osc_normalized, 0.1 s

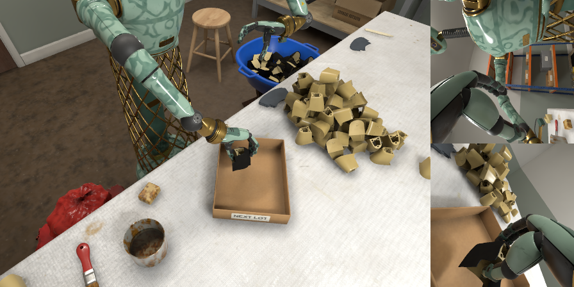R 546 -64 83, 29 12 -95, 48 84 25, 38, tips 12 6 104, 18 56 106, 3 56 105. L 366 142 250, 18 -86 -48, 68 46 -57, 69, tips 12 2 104, 18 -80 106, 3 -80 105. Camera 852 -473 716, -47 45 -76, 69 72 0

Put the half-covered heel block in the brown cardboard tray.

[0.000, 0.001, -0.080, 0.001, 0.035, 0.000, 0.42, 0.000, 0.000, 0.000, 0.000, 0.000, 0.000, 0.000, 0.000, 0.000, 0.000, 0.000, 0.000, 0.000, 0.000, 0.000, -0.71, 0.000, 0.000, 0.000, 0.000, 0.000, 0.000, 0.000, 0.000, 0.000]
